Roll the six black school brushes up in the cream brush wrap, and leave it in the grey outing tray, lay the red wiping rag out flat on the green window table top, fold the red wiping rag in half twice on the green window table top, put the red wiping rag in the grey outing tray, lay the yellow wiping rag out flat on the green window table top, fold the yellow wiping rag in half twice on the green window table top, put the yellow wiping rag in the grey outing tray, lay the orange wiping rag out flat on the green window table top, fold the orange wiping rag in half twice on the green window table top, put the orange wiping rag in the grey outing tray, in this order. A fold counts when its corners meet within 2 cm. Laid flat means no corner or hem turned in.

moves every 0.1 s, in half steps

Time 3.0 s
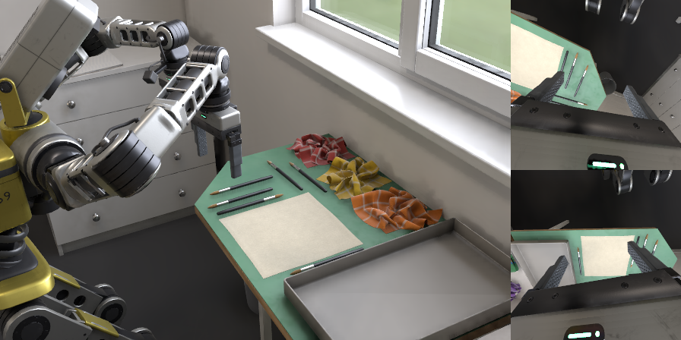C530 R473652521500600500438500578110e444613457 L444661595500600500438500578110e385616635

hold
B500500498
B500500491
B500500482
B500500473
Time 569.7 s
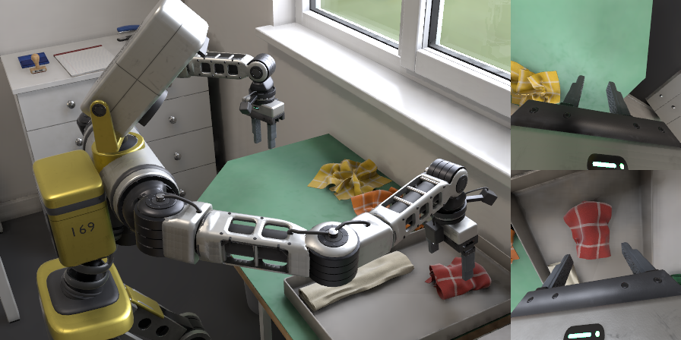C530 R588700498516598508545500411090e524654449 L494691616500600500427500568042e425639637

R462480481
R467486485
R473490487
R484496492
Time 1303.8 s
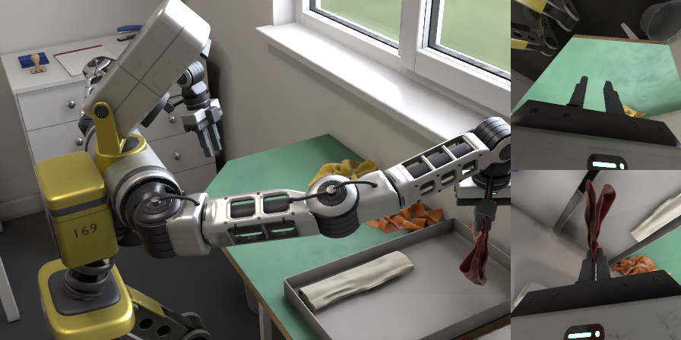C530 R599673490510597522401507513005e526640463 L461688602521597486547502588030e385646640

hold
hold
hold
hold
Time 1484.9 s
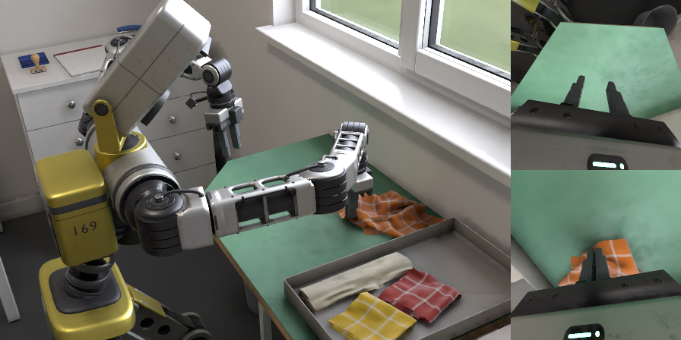C530 R545712560500600500461500592003e523648491 L473688603512599492548501588041e402632640

R468496489498498499500
R466496488
R463496490e503486484
R463494490
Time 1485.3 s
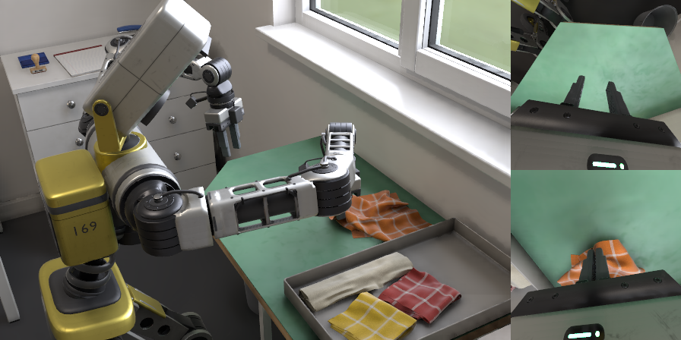C530 R538711557501600500460501592003e525646487 L473688603512599492548501588041e402632640

R459496490501498503500
R458498488
R458496488
R456496487
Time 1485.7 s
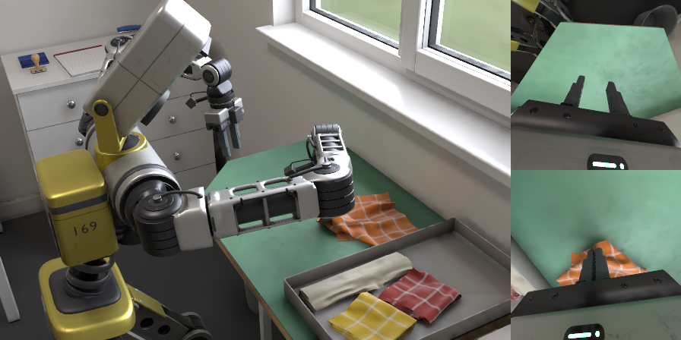C530 R529710555500600500459500591003e525645483 L473688603512599492548501588041e402632640

R454498486498498499500
R456500487
R471500492
hold
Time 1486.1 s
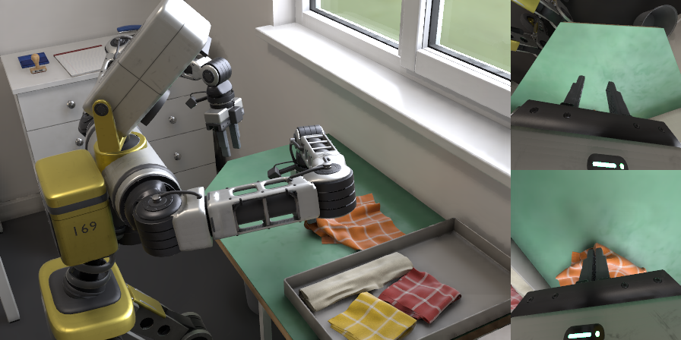C530 R520710552501600500458501591003e526644481 L473688603512599492548501588041e402632640

hold
hold
R495490502
R492478506
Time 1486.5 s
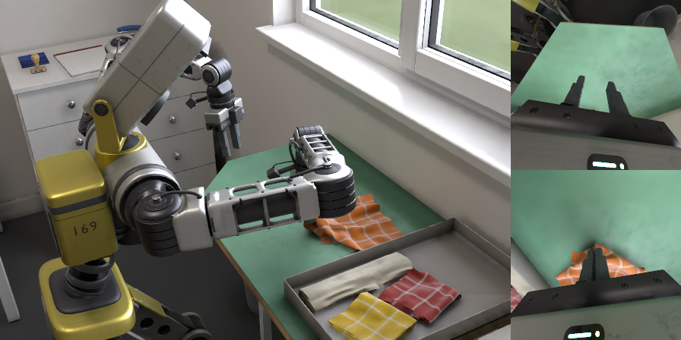C530 R520709552500600499458501591003e526643481 L473688603512599492548501588041e402632640

R491470508
R494470506
R494470506
R494470506
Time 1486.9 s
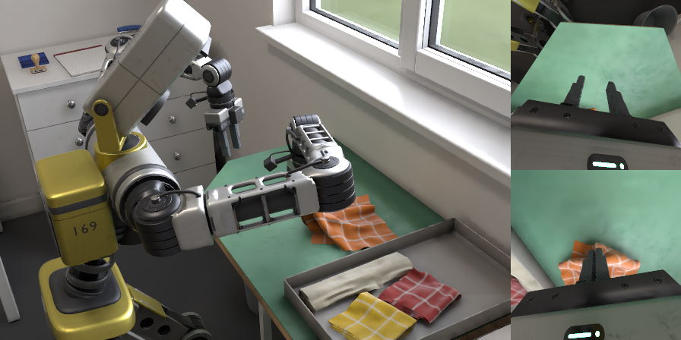C530 R519703554500600500458501591003e525640482 L473688603512599492548501588041e402632640

R495470509
R496470507
R496470507
R495470509
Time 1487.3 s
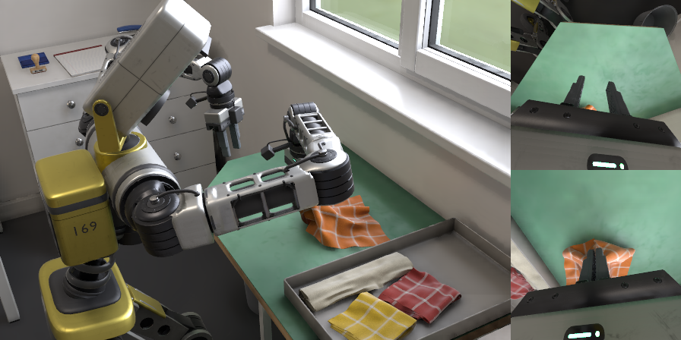C530 R517696555500600500458500591003e524637484 L473688603512599492548501588041e402632640

R497470509
R497470509
R497470508
R499470510
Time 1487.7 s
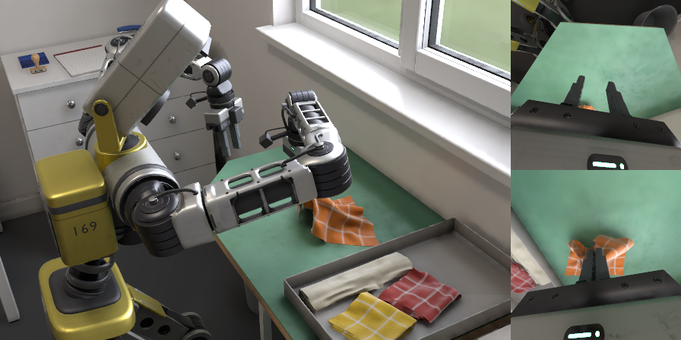C530 R517690557500600499458501591003e523634485 L473688603512599492548501588041e402632640

R499470510
R499470510
R499470510e492482510
R499472510e491478508
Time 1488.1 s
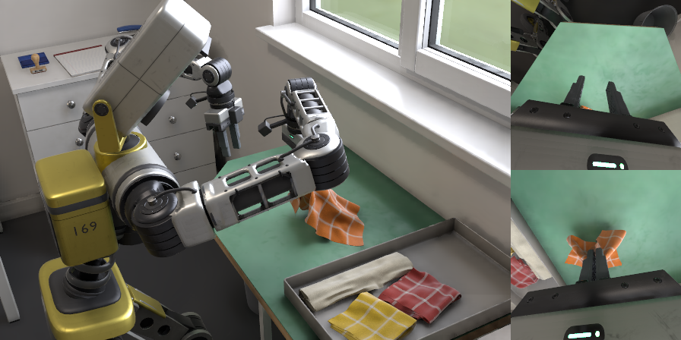C530 R516684559500600500458500591003e522631488 L473688603512599492548501588041e402632640

R500482506e494486504
hold
hold
hold
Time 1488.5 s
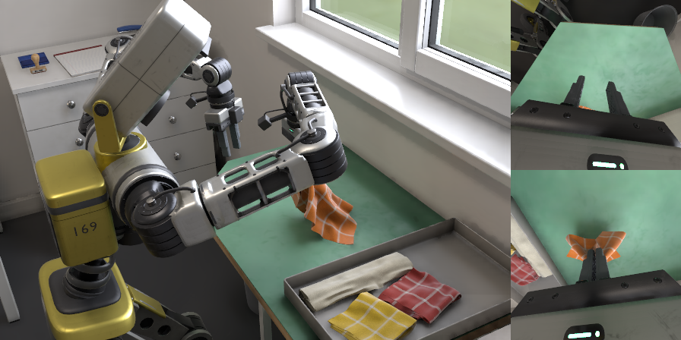C530 R516681560500600500458500591003e521629488 L473688603512599492548501588041e402632640

hold
hold
hold
hold
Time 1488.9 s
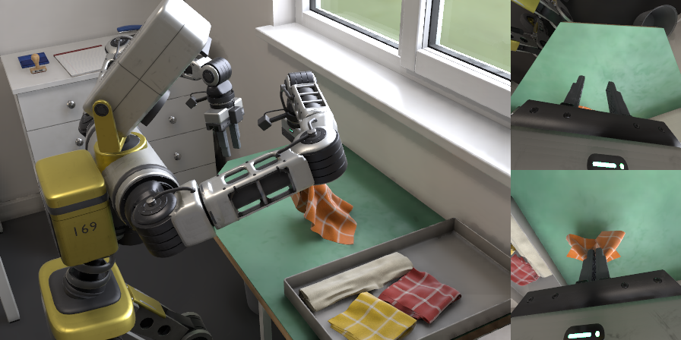C530 R516681560500600500458500591003e521630488 L473688603512599492548501588041e402632640

hold
hold
hold
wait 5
R485502495499500504500
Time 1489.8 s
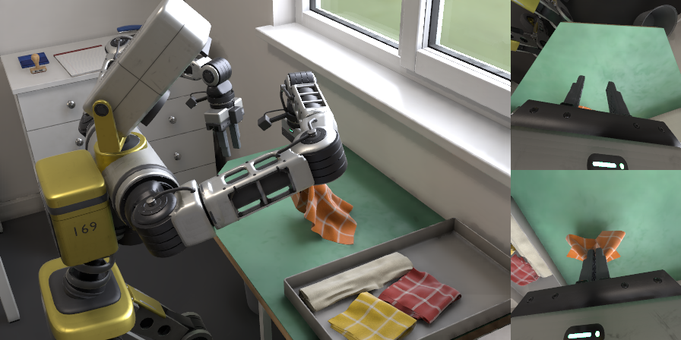C530 R516681560500600500458500591003e521630488 L473688603512599492548501588041e402632640

R470506490497500509500
R465508486494500511500
R467508486494500511500
R468508489494500511500
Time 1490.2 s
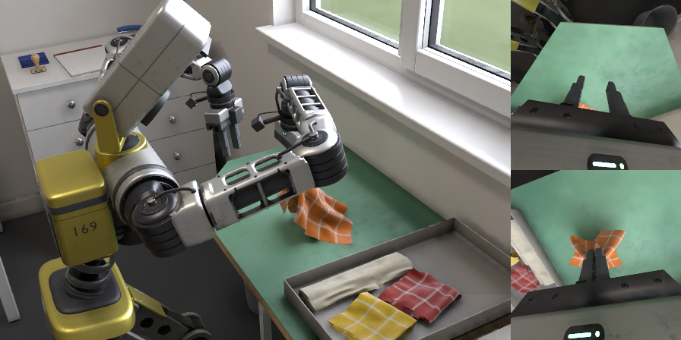C530 R510683558493600496458501591003e522631488 L473688603512599492548501588041e402632640

R470508490494500511500
R474510489494500511500
R478510490496500511500
R478510490495500513500
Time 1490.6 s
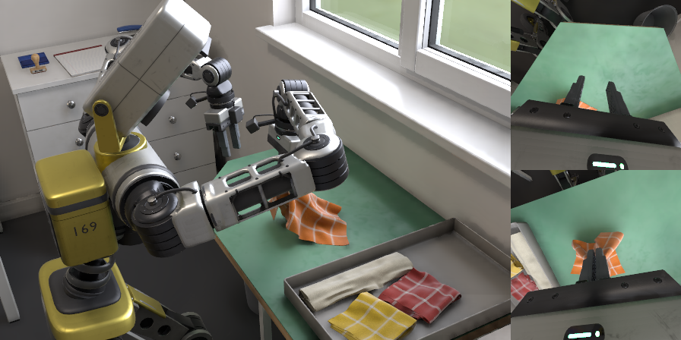C530 R504685555485599493458501591003e522633488 L473688603512599492548501588041e402632640

R480512491494500513500
R480514489494500513500
R482514490494500513500
R484512492494500513500
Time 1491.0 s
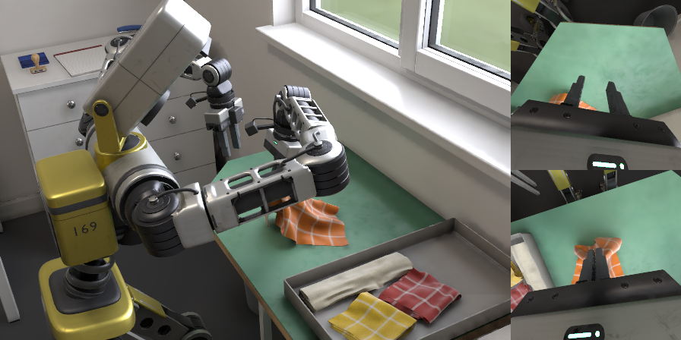C530 R500687553476596488458501591003e523636488 L473688603512599492548501588041e402632640

R487514494494500513500
R491516495494500513500
R495514496494500513500
R500514500495500509500
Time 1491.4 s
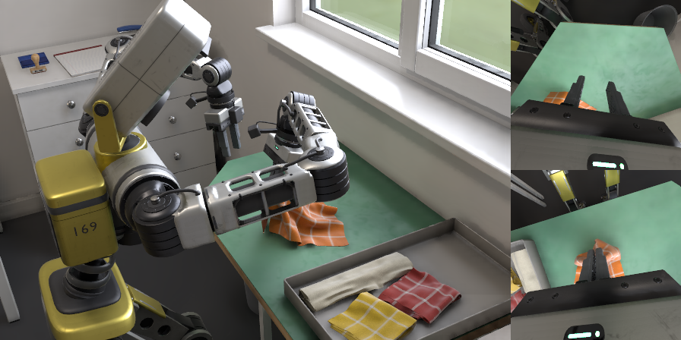C530 R498690552467593484458501591003e523640489 L473688603512599492548501588041e402632640

R505514504498500506500
R511514506499500504500
R516514508499500504500
R518514508499500504500
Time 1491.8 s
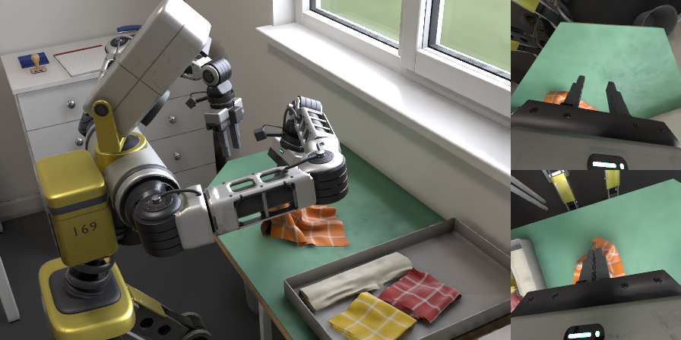C530 R500693553464592482458501591003e523642491 L473688603512599492548501588041e402632640

R520514509497500503500
R521514512
R523516512
R523516512
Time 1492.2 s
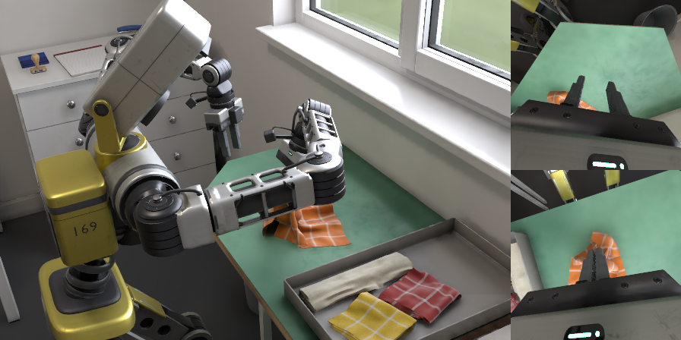C530 R504697555462591481458502591003e522645494 L473688603512599492548501588041e402632640

R525516513
R525516513
R526516511
R525516513503500499500
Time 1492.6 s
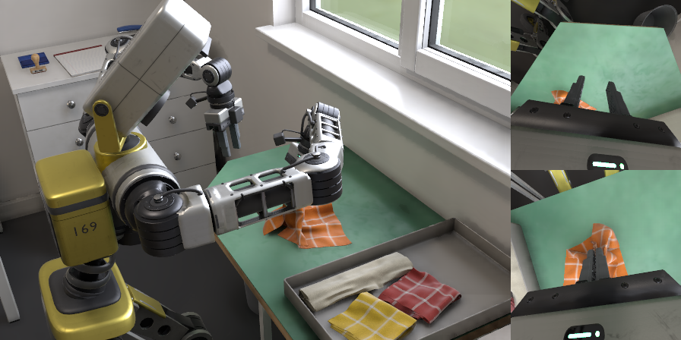C530 R510700558462591481458502591003e521647497 L473688603512599492548501588041e402632640

R525518513503500497500
R523520512501500496500
R521520512501500496500
R520520509502500494500
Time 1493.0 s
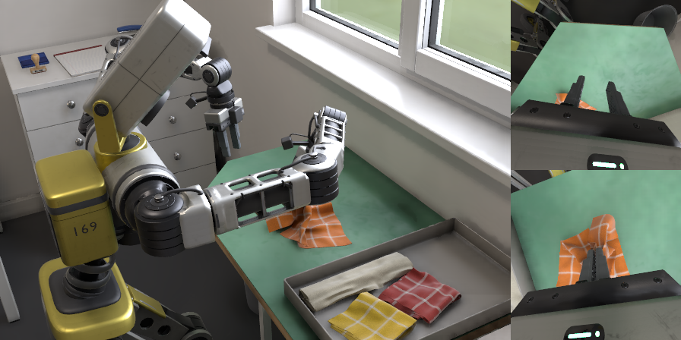C530 R515704561464592482458502591003e520649500 L473688603512599492548501588041e402632640

R516518508502500494500
R514516507504500493500
R513516506505500491500
R511516506506500489500
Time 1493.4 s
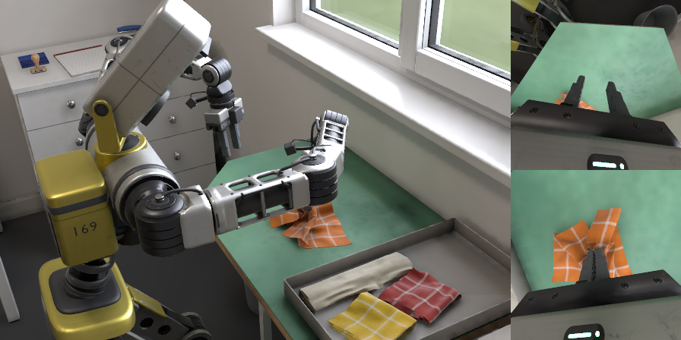C530 R518708562469594484458501591003e520650501 L473688603512599492548501588041e402632640

R511516506506500489500
R509516503505500491500
R506514502505500491500
R502508501
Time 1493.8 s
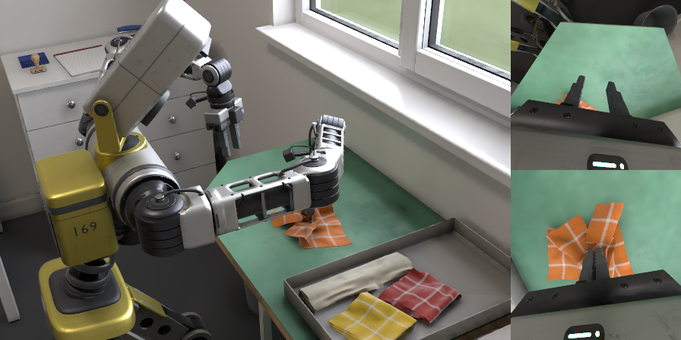C530 R520711563476596488458501591003e520650499 L473688603512599492548501588041e402632640

hold
hold
R494498498501500496500e502488494
R489494494503500492500
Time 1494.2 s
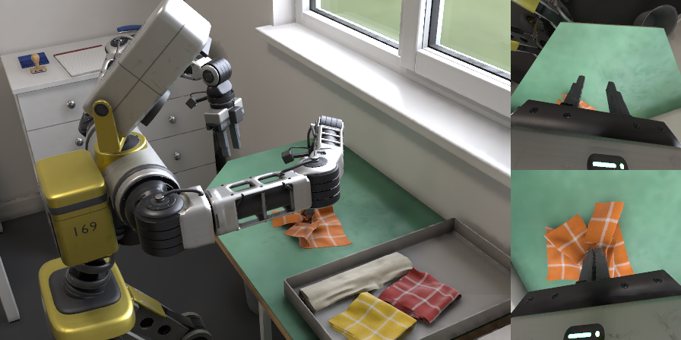C530 R519711563477597489458501591003e521649498 L473688603512599492548501588041e402632640

R486492493503500492500
R486494493503500492500
R484496492504500493500
R482498492504500495500
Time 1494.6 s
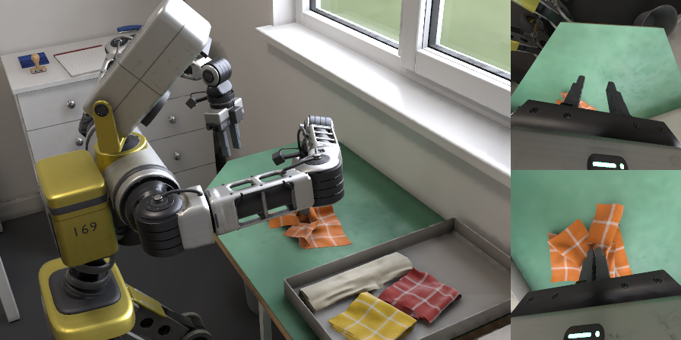C530 R516710561483598491458501591003e522646495 L473688603512599492548501588041e402632640

R480500489504500495500
R479500488503500492500
R475500487503500492500
R472500488504500493500
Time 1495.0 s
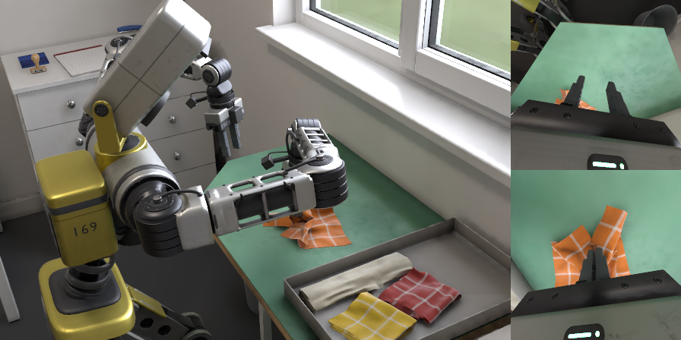C530 R512710559488599494458501591003e523645491 L473688603512599492548501588041e402632640

R472502488504500493500
R473502487504500495500
R471502486502500494500
R468504487503500492500
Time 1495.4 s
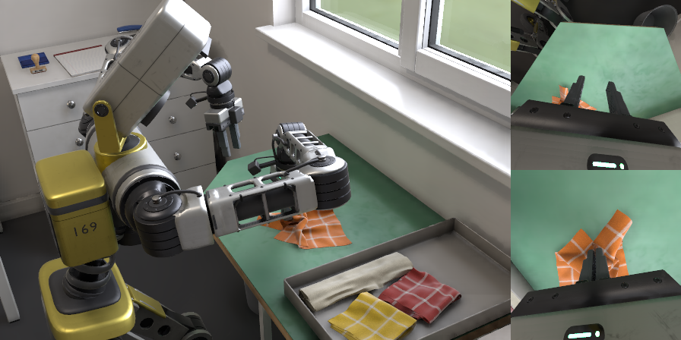C530 R506710556493600497458500591003e524644488 L473688603512599492548501588041e402632640

R470504488503500492500
R473502487504500495500
R475502487504500495500
R476504490503500492500
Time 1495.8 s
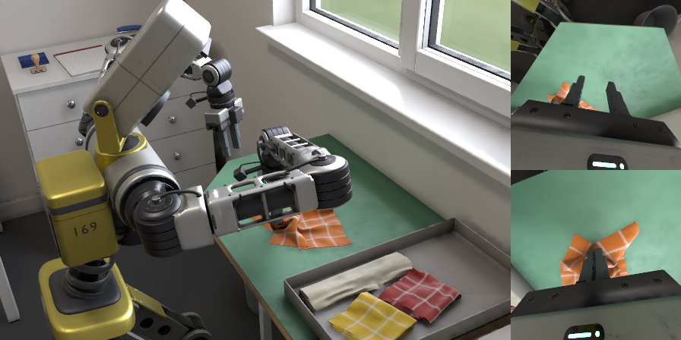C530 R500711553498600499458500591003e524642487 L473688603512599492548501588041e402632640

R478504490
R478504490
R480506491
R480508491
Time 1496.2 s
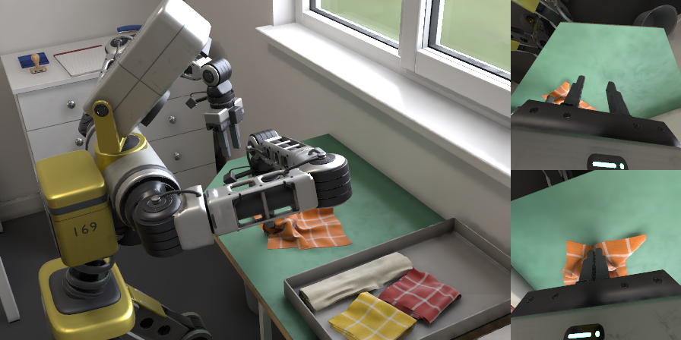C530 R495712551500600500458500591003e524642487 L473688603512599492548501588041e402632640

R480508491
R482508492
R482508492
R483508494e498494506
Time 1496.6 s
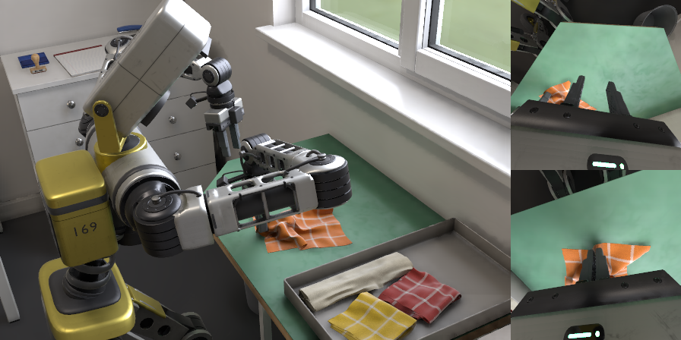C530 R491714550500600500458500591003e524643488 L473688603512599492548501588041e402632640

R483510494e498494506
R486508493e499500504
R491506495e500506500
hold
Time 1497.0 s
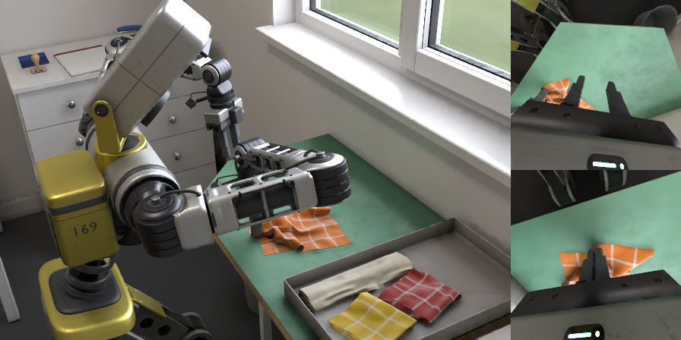C530 R488715548500600500458500591003e524642488 L473688603512599492548501588041e402632640

hold
hold
R498506499
R494514498
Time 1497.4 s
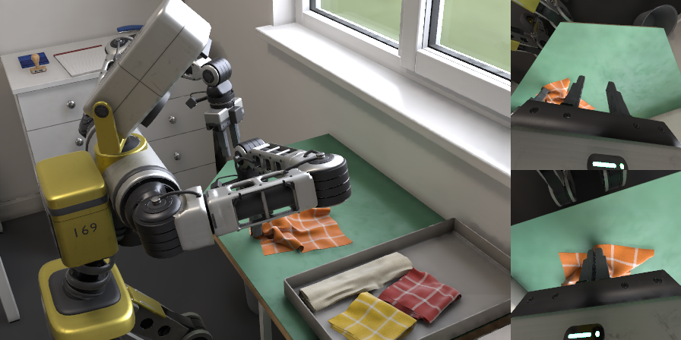C530 R488716548500600500458500591003e524643488 L473688603512599492548501588041e402632640

R492516497
R495514496500500500510
hold
hold
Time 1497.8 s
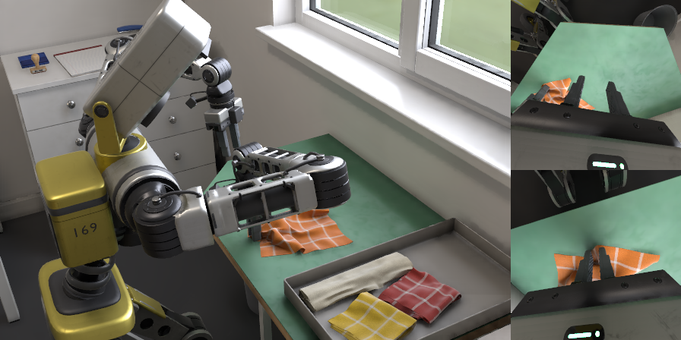C530 R487718548500600500458500591013e524644489 L473688603512599492548501588041e402632640

R499506497
R499506497500500500509
hold
R501506498499500502510
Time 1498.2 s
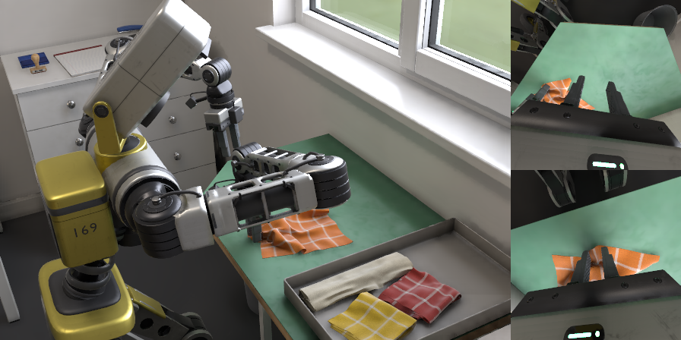C530 R487718548501600500458500591021e524644489 L473688603512599492548501588041e402632640

hold
R500506500499500502509
hold
R501506498500500500506
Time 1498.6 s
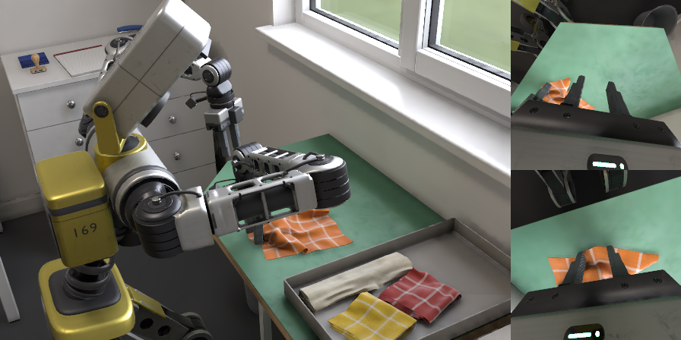C530 R487718548500600500458500591040e524644489 L473688603512599492548501588041e402632640

hold
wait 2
R500504500
R500494500
R501482498
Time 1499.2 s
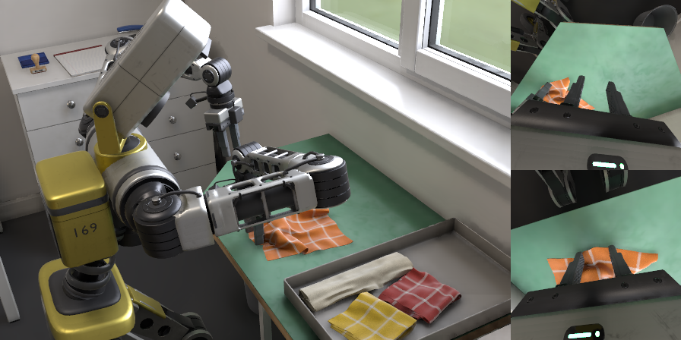C530 R487717548501600499458501591046e524644489 L473688603512599492548501588041e402632640

R505464498
R510454497
R507468498
R503488499
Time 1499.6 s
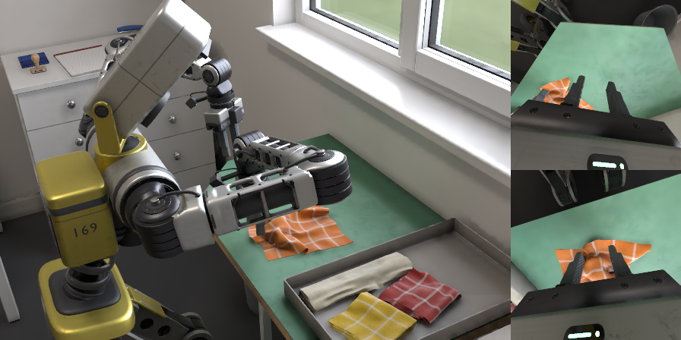C530 R488710547500600500458500591046e524640487 L473688603512599492548501588041e402632640

hold
hold
R505494491500512500493 L523508489501498503494
R513488481500522500486 L548516478501496503488
